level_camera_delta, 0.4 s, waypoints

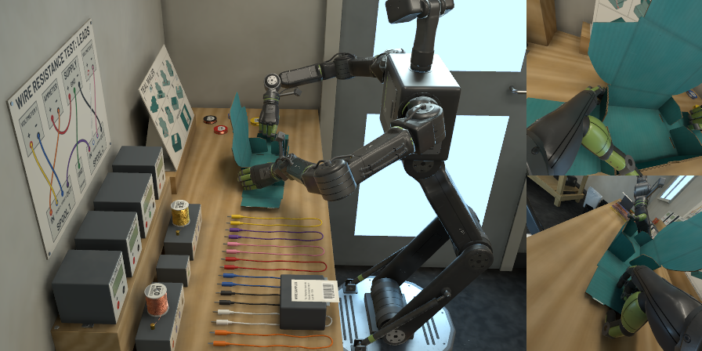R 39 1051 1968, -1 99 -11, -9 -11 -99, 29, tips 16 17 107, 16 78 107, 6 44 74, -10 40 66, -22 39 60. L 3 1008 1655, 10 56 82, 98 -22 2, 96, tips 27 37 107, 22 -129 109, 4 -127 111, -12 -121 112, -28 -118 91. Base. Camera 1051, 0 53 85, 100 0 0

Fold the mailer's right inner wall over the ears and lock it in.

R499501493500500500501t500500500i500500500m500499500r500499500l501500499 L501512500499500502500t488497503i500503502m500501501r499500500l499499499 B500500500
